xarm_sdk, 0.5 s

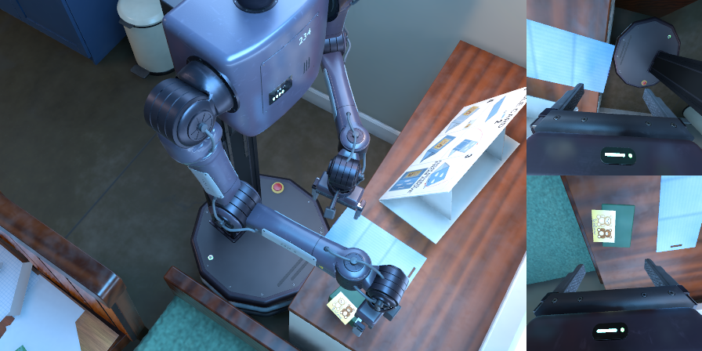R 510 -143 130, 0 0 -100, 0 100 0, 110. L 264 41 68, -3 3 -100, -97 -24 3, 110. Base. Camera 567 -520 1425, -33 33 -88, 75 66 -4
right.set_servo_cartesian([510.1, -142.9, 129.5, -180.0, -0.1, -180.0])
right.set_gripper_position(850)
left.set_servo_cartesian([264.4, 41.5, 67.9, 178.4, 1.9, -76.4])
left.set_gripper_position(850)
base.move(0.0, 0.0, 0.0)

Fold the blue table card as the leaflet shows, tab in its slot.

right.set_servo_cartesian([524.3, -118.3, 83.9, -180.1, 5.7, -154.6])
right.set_gripper_position(541)
left.set_servo_cartesian([253.5, 34.7, 64.5, 178.3, 1.9, -79.5])
left.set_gripper_position(587)
base.move(0.0, -0.1, 0.0)
